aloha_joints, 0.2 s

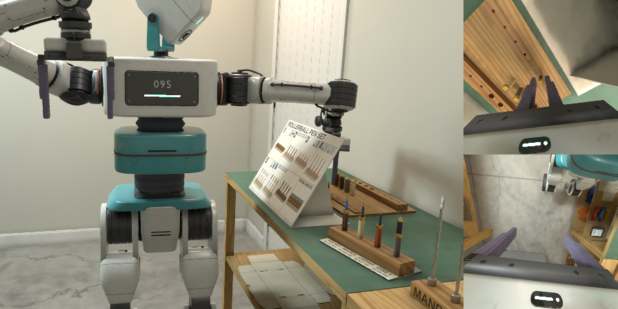R joints 125 49 -90 113 -57 105 -112, 350 -200 351, 0 0 -100, 0 100 0, 128. L joints 91 55 104 107 -86 -76 -5, -63 611 57, 0 0 -100, -37 -93 0, 24. Torso joints 388. Base. Camera 1437 -66 486, -96 20 -21, 20 98 3
[1.583, 0.968, 1.816, 1.874, -1.495, -1.325, -0.092, 0.19, 2.190, 0.849, -1.563, 1.965, -0.997, 1.835, -1.946, 1.00, 0.388, 0.000, 0.000, 0.000]

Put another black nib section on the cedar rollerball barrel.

[1.578, 0.980, 1.872, 1.862, -1.479, -1.273, -0.097, 0.19, 2.189, 0.850, -1.563, 1.964, -0.998, 1.835, -1.947, 1.00, 0.388, 0.000, 0.000, 0.000]
